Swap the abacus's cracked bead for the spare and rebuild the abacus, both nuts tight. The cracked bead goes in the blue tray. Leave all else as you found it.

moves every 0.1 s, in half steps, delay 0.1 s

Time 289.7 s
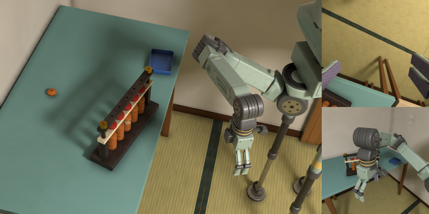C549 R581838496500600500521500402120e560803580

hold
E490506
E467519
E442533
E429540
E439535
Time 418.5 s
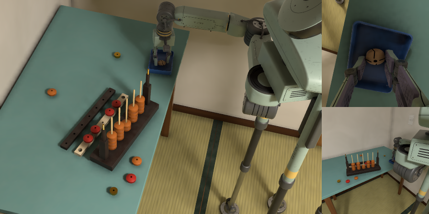C549 R525883652500600500401500486044e613822631

hold
hold
R500498500
R500486500
R500472500500498500500
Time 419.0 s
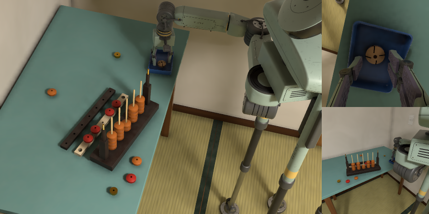C549 R525881652500600500401500486050e613822631

R495452497502494502500
R484442493503488504500
R462454483503482505500
R437476470504476507500
R417492462504474509500
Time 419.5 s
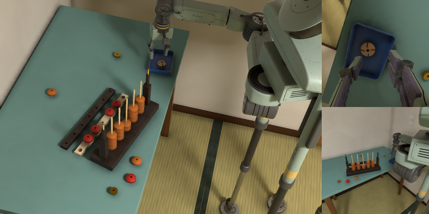C549 R517870648495600502404496473050e608816632

R406498458504472509500
R401502455506472511500e430510498
R401502453506472511500e427510494
R403500454506474511500e427508492
R399500453508472511500
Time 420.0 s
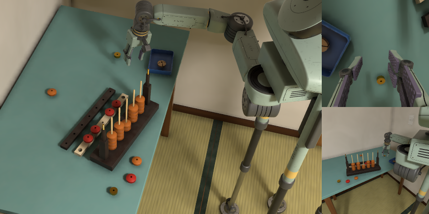C549 R490870636486599504415490448050e589818630

R403502454510472510500
R403502454510472510500
R402500457508474511500
R401500455510474508500
R401502453512472510500
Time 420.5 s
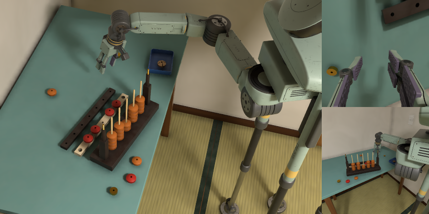C549 R463870623477597508432489428050e568817624

R399500453512472510500
R402500457512474510500
R401500455512474510500
R399500453512474510500
R403500456514474509500
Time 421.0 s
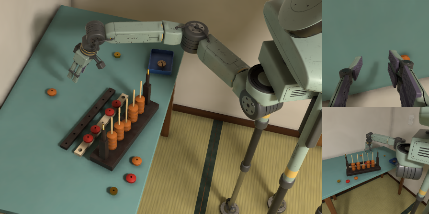C549 R436870610467594510453493412050e546817611

R408500459514474509500
R420500465512480508500
R438498474509486506500
R462500483507490505500
R483500495
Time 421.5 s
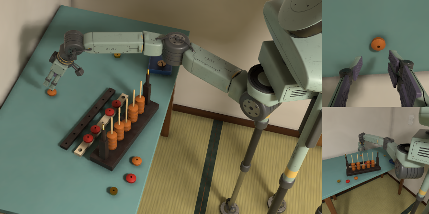C549 R417870601460591513469500405050e532817596

hold
hold
hold
hold
hold
Re502474500
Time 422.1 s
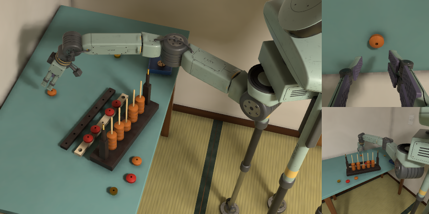C549 R417870601460591513470500405050e532817595

Re499456496
Re499460494
Re499472494
hold
hold
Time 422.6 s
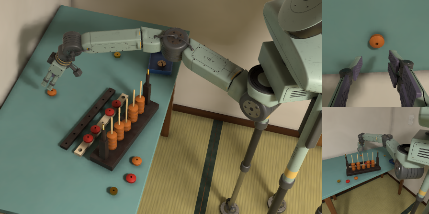C549 R417870601460591513469500405050e532809594

R500512498
R499526496
R499544496500498500500
R499556496
R500550500
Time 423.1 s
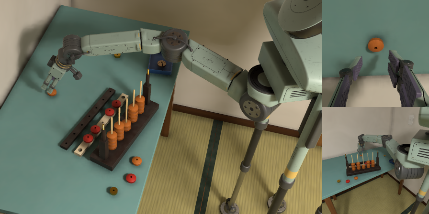C549 R417877601460591513470500405050e531813594

R500536500
R500516500
R500506500498500500500
hold
hold
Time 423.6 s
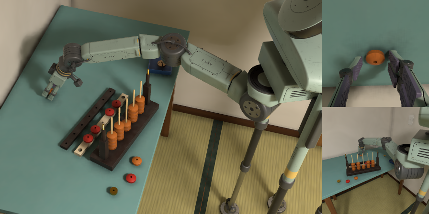C549 R416884601460591512470500405050e531816594

R500498500500500500481
hold
hold
hold
hold
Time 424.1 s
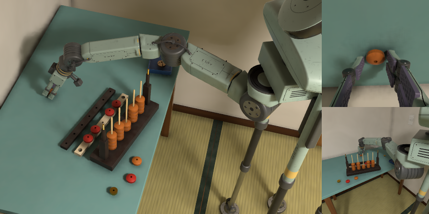C549 R416884601460591512470499405036e531816594

hold
hold
R500500500500500500494
hold
R500488500
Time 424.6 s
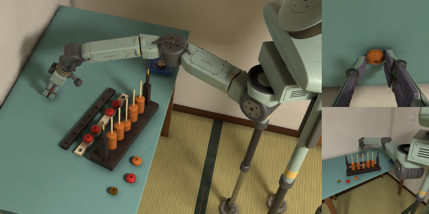C549 R416884601460591512470499405035e531816594

R502472500
R505448497
R515434491500502500500
R536432476500504500500
R558438464500506498500
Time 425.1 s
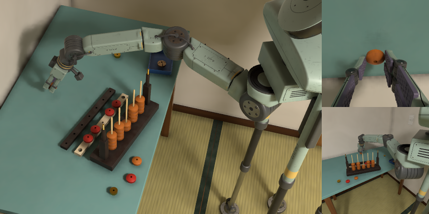C549 R420870598459590513469500405035e535807598

R573440457500506498500
R576442454500504498500
R578440454500504498500
R578440452497506496500e549450523
R578442452497506496500e547480529
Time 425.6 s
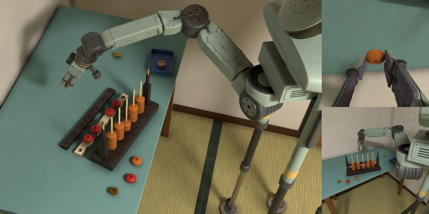C549 R440854586460590515464500407035e550790607

R576442452500504498500e541496531
R574440454500504498500e536504527
R574440454500506498500e530496518
R578440452500506498500e526498515
R576440452500506498500e523494512
